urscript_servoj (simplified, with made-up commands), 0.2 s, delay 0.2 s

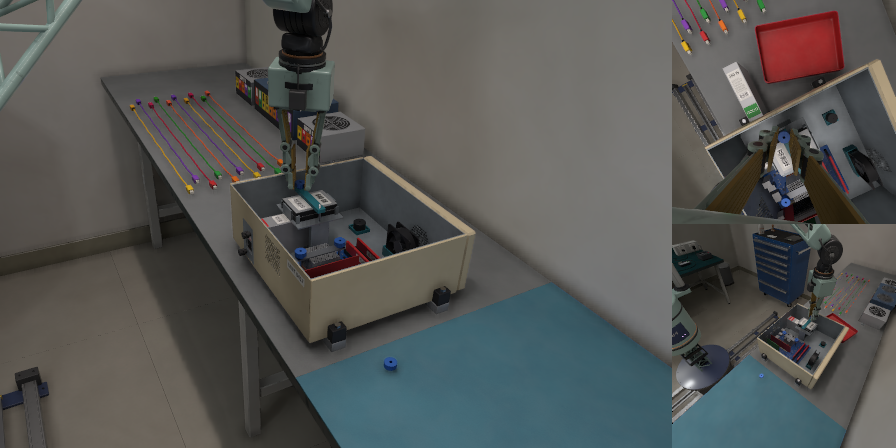R joints -37 50 77 0 52 162, 774 557 964, 0 0 -100, 82 -58 0, 22. Torso joints 149. Base. Camera 283 -414 1512, 44 73 -52, 87 -49 5
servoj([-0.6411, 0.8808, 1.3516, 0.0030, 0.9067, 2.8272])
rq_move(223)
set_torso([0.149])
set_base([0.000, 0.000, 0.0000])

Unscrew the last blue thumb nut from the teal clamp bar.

servoj([-0.6406, 0.8820, 1.3489, 0.0046, 0.9104, 2.1706])
rq_move(236)
set_base([0.000, 0.000, 0.0001])
